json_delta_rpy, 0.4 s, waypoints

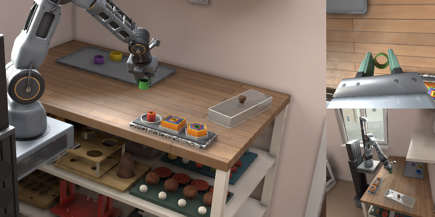R 470 -196 103, 46 10 -88, 21 -98 0, 36. Base. Camera -1087 -1094 827, 80 42 -42, 49 -87 7

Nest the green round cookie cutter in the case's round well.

{"arm": {"position": {"x": -103.9, "y": -91.5, "z": -3.7}, "rotation": {"roll": 0.3, "pitch": 0.6, "yaw": 0.0}, "grip": 0.32}, "base": {"forward": 0.1, "left": 0.0, "turn_left": 0.0}}
